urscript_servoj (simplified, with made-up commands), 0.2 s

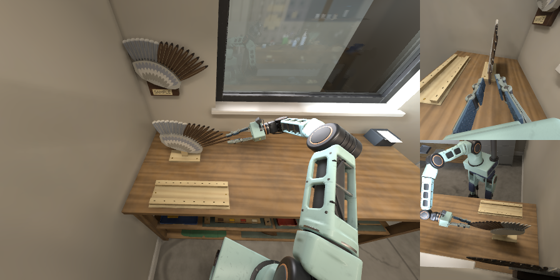R joints 9 73 28 58 37 80 -146, 569 293 174, -38 85 -37, 78 50 37, 30. Torso joints 424. Base. Head 24 45. Camera -6 168 737, 65 29 -71, 41 -91 0
servoj([0.1488, 1.2707, 0.4971, 1.0196, 0.6438, 1.4036, -2.5512])
rq_move(200)
set_torso([0.424])
set_base([0.000, 0.000, 0.0000])
set_head([0.4172, 0.7845])

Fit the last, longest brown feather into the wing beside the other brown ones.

servoj([0.1978, 1.2271, 0.4734, 1.0809, 0.6509, 1.4293, -2.5877])
set_torso([0.425])
set_base([0.000, 0.000, 0.0001])
